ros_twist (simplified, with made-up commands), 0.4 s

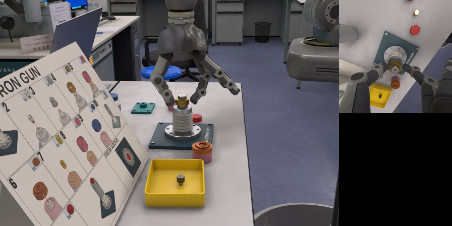R 389 488 110, 0 0 -100, -85 -53 0, 39, tips 0 -33 176, 30 124 157, 0 30 178, -30 124 157. Camera 109 1430 427, 30 -89 -34, -95 -31 -2

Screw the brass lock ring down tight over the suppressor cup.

twist: {linear: {x: -0.001, y: 0.001, z: 0.002}, angular: {x: 0.00, y: 0.00, z: 0.01}}
gripper: {position: 0.028}
thumb: {thumb_x: 0.000, thumb_y: 0.014, thumb_z: 0.000}
index: {index_x: 0.000, index_y: 0.000, index_z: 0.000}
middle: {middle_x: 0.000, middle_y: -0.011, middle_z: 0.000}
ring: {ring_x: 0.000, ring_y: 0.000, ring_z: 0.000}
